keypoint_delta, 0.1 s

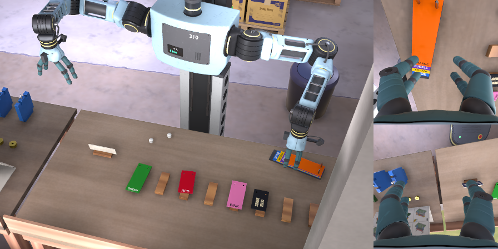R -486 1087 1327, 0 100 0, 92 0 -39, 112, tips 19 -66 131, 19 66 131, -19 66 131, -19 -66 131. L 399 1283 1082, 0 100 0, -30 0 -95, 64, tips 19 40 131, 19 -40 131, -19 -40 131, -19 40 132. Base. Camera 1352, 0 72 70, 100 0 0

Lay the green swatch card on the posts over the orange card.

R500500500 L426499493515500492483501508t500500500i500500500m500500500r500500500 B500500500
